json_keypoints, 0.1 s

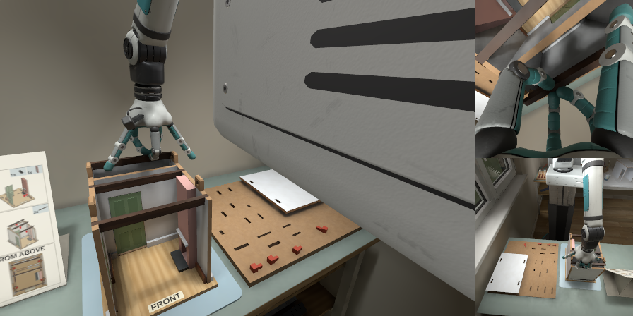R 655 183 240, 7 2 -100, 99 7 8, 8, tips 0 -12 133, 100 -32 140, 7 10 133, -7 10 133, -98 -32 141. Base. Camera 58 258 469, 82 -45 -36, -46 -89 5
{"arm": {"points": [646.6, 180.4, 359.5, 641.4, 182.1, 238.8, 669.5, 184.1, 240.9], "thumb": [0.0, -12.1, 132.5], "index": [100.1, -32.5, 139.9], "middle": [6.8, 9.9, 133.0], "ring": [-7.0, 10.1, 132.7], "little": [-97.9, -31.7, 141.4]}, "base": [0.0, 0.0, 0.000]}

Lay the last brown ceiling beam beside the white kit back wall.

{"arm": {"points": [647.4, 180.5, 355.4, 646.3, 182.5, 235.0, 666.2, 183.9, 236.5], "thumb": [0.0, -4.2, 127.0], "index": [99.9, -32.3, 140.3], "middle": [2.8, 1.9, 126.0], "ring": [-3.0, 3.1, 126.7], "little": [-100.2, -32.4, 140.3]}}
